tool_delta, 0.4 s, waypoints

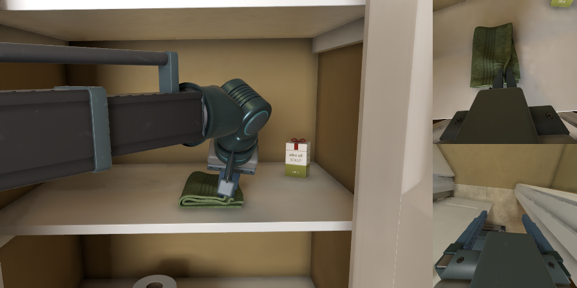R 362 281 -300, 0 100 0, 0 0 -100, 80. L 17 217 657, -7 73 68, 99 13 -3, 7. Camera 1065, 0 18 98, 100 1 0

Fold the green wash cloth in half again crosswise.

R500500499500500500500 L512492489500511500501
